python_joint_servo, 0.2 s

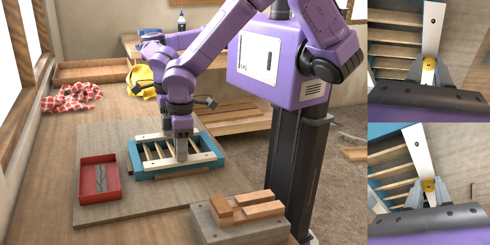R joints 82 24 95 102 -58 -115 -47, 445 -20 875, 0 0 -100, -30 -95 0, 27. L joints 145 -1 17 106 -2 -47 21, 478 133 875, 0 0 -100, 30 95 0, 27. Torso joints 684. Base. Camera 813 788 1309, -42 -80 -42, -88 47 -1
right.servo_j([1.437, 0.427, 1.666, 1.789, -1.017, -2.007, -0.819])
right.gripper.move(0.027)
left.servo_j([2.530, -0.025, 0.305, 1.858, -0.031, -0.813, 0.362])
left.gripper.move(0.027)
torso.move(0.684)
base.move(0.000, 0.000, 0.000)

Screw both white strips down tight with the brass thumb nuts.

right.servo_j([1.539, 0.432, 1.566, 1.788, -0.993, -1.897, -0.260])
right.gripper.move(0.020)
left.servo_j([2.482, 0.117, 0.404, 1.857, -0.267, -0.876, -0.047])
left.gripper.move(0.020)
torso.move(0.682)
